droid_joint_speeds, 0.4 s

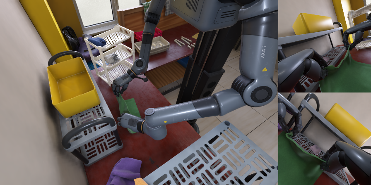R joints 7 29 -66 78 -68 -38 112, 463 -28 112, 44 11 -89, 86 23 45, 0, tips 16 36 125, 24 51 125, 6 50 126, -13 48 121. L joints -5 33 -25 87 102 -27 -61, 465 154 102, 16 -51 -85, -81 43 -41, 1, tips 17 -42 122, 25 -59 125, 6 -59 125, -13 -53 121. Torso joints 871. Base. Camera 500 534 743, -19 -63 -75, -94 33 -3

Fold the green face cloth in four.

[0.02, -0.07, -0.14, -0.34, -0.58, -0.17, 0.66, 1.00, 0.000, 0.000, 0.000, 0.000, 0.000, 0.000, 0.000, 0.000, 0.000, 0.000, 0.000, 0.000, -0.12, -0.27, 0.22, -0.17, 0.13, -0.08, -0.75, 1.00, 0.000, 0.000, 0.000, 0.000, 0.000, 0.000, 0.000, 0.000, 0.000, 0.000, 0.000, 0.000, 0.000, 0.000, 0.000, 0.000]
